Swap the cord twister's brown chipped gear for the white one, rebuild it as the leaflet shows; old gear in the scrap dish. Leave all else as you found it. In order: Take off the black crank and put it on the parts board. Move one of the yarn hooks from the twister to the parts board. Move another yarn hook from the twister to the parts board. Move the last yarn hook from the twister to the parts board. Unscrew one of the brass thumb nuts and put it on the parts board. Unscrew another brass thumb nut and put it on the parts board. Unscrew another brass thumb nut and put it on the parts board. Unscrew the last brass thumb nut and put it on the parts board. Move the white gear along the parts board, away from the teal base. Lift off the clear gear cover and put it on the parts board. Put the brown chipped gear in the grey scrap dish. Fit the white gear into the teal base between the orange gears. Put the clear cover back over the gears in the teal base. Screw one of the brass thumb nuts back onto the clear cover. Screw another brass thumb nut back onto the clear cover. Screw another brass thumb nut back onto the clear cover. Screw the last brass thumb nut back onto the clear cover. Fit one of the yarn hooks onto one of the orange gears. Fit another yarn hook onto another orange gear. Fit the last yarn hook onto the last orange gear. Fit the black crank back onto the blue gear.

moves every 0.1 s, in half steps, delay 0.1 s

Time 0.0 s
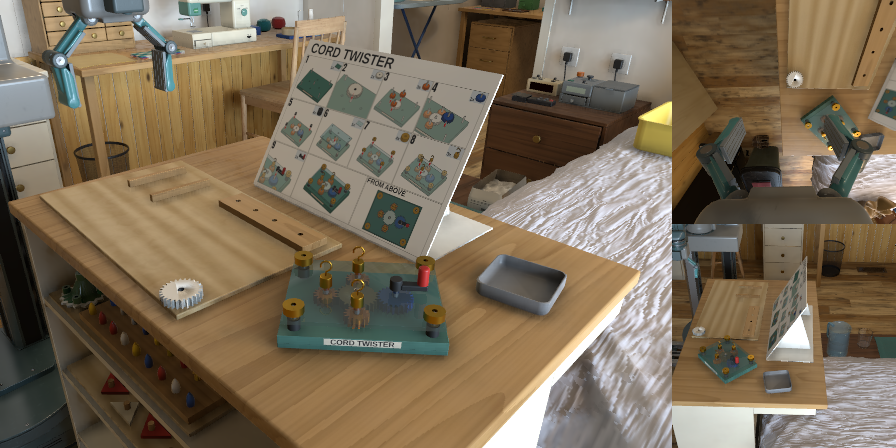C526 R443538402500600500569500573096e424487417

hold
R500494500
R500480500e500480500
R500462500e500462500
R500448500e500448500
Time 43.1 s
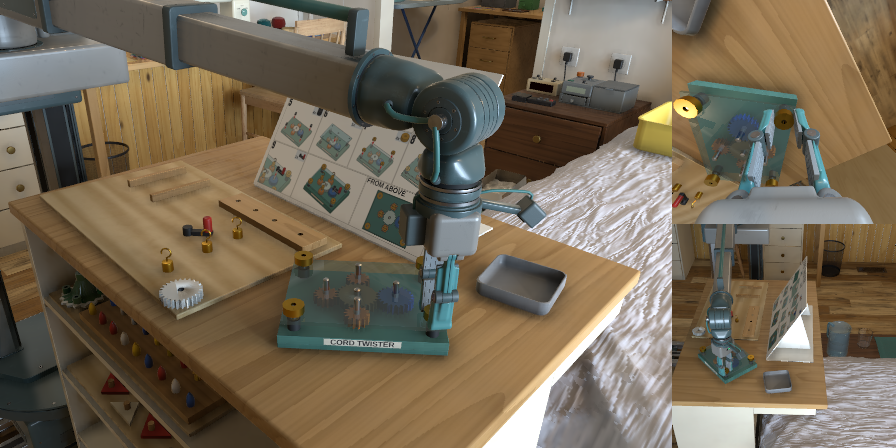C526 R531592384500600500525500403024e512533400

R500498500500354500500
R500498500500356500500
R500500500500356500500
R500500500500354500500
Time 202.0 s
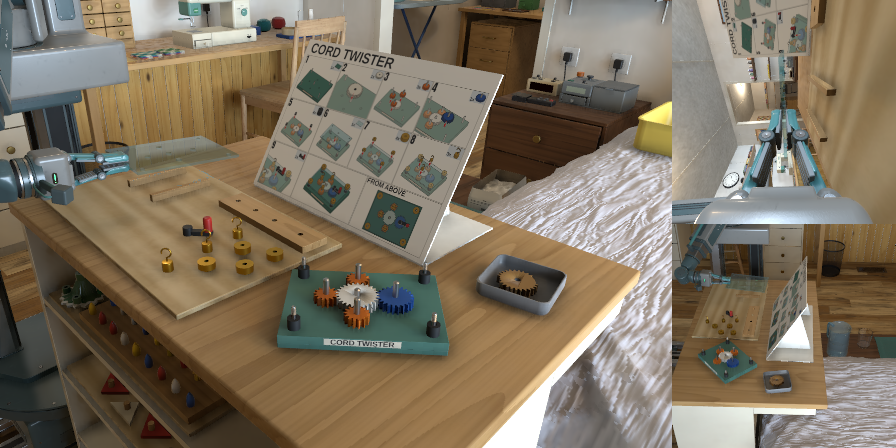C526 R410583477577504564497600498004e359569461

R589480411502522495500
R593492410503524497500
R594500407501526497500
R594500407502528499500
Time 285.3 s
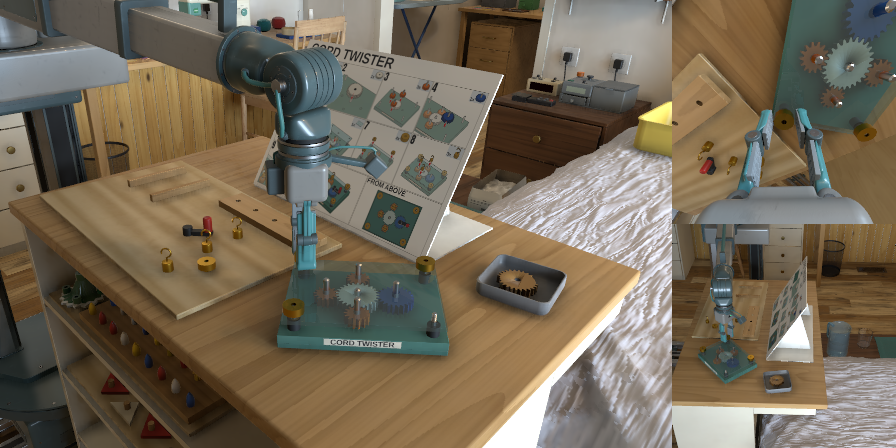C526 R492592415500600500527500404035e472532431

R500498500500356500500
R502500499500354500500
R500500500500354500500
R500500500500354500500
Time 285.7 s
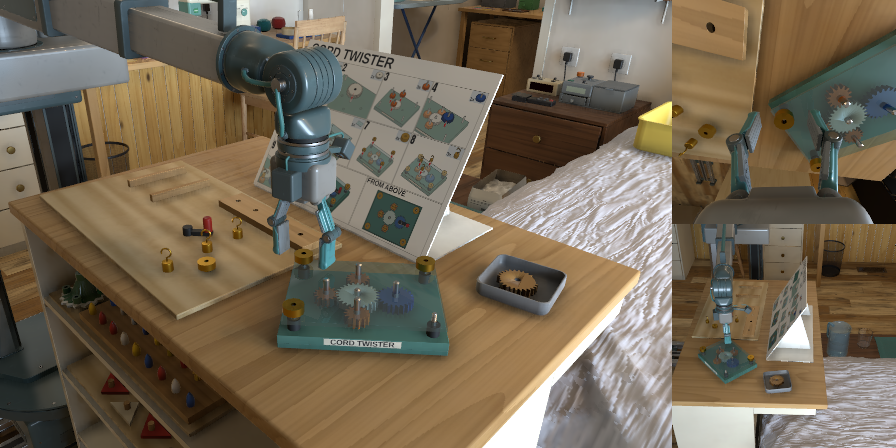C526 R492591415500600500591500459060e472532431

R500500500500354500500
R500500500500354500500
R500500500501354502500
R500500500501354502500
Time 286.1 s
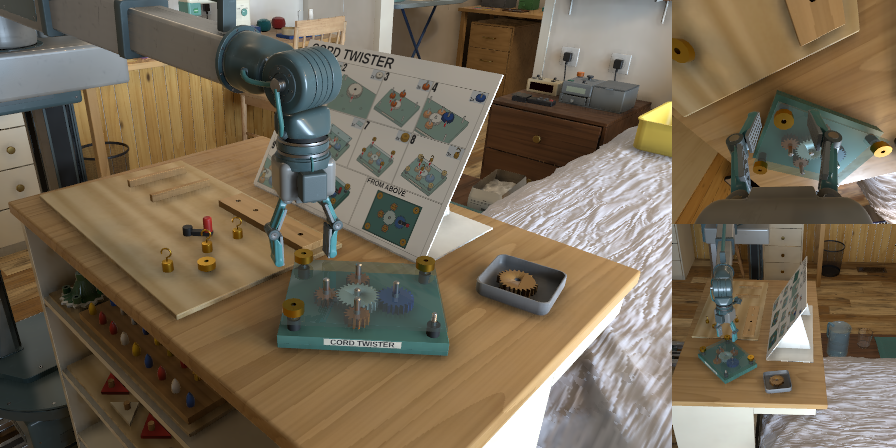C526 R492591415500600500589500546060e472532431

R500500500500356500500
R500500500500356500500
R500500500500354500500
R500500500500354500500
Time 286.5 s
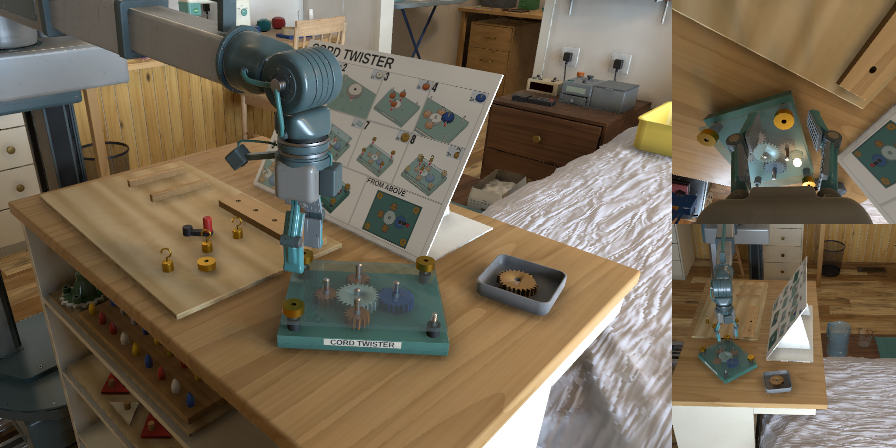C526 R492591415500600500520500598060e472532431

R500500500500354500500
R500500500500354500500
R500500500500354500500
R500500500500354500500
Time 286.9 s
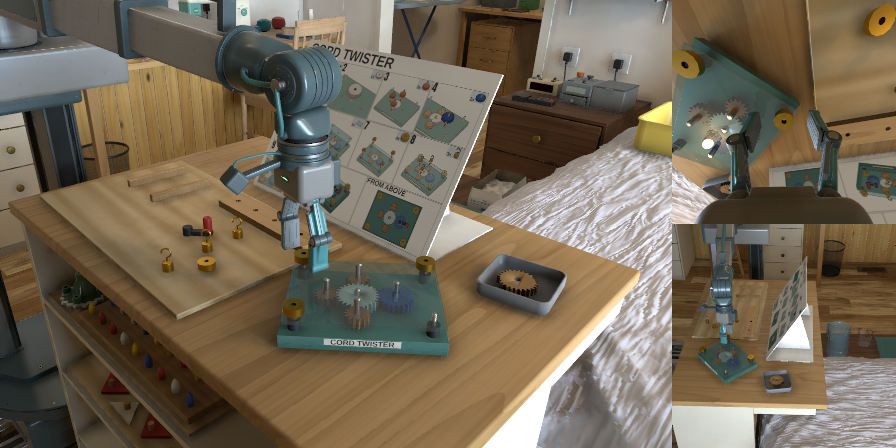C526 R492591415500600500436500577060e472532431

R500500500500356500500
R500500500500356500460
R500500500500354500460
R500500500500362500460
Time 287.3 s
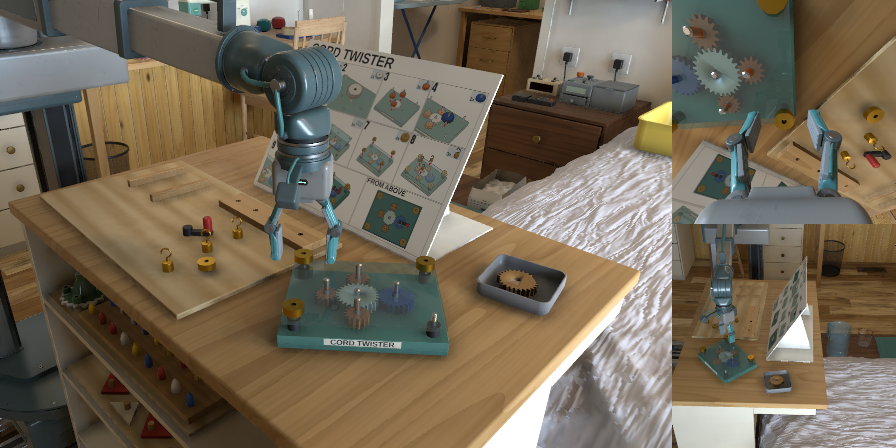C526 R492591415500600500400500498060e472532431

R500500500500404500460
R500500500500452500460
R500500500500484500470
hold
